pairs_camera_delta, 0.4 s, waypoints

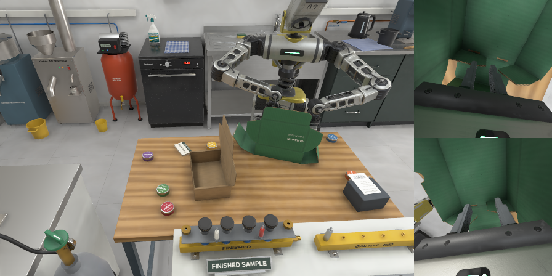R 318 -35 1333, -3 84 55, -24 52 -82, 48. L 493 29 1294, -3 84 55, 27 -52 81, 26. Base. Camera 883, 1 -80 -61

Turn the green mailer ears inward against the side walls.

R: position x=+37 y=-48 z=+58 rotation rx=-11.3 ry=-0.4 rz=+2.4 | L: position x=+1 y=+2 z=+2 rotation rx=+0.2 ry=+0.0 rz=-0.2 grip=+1 | base forward=+0 left=+0 turn_left=+0.0
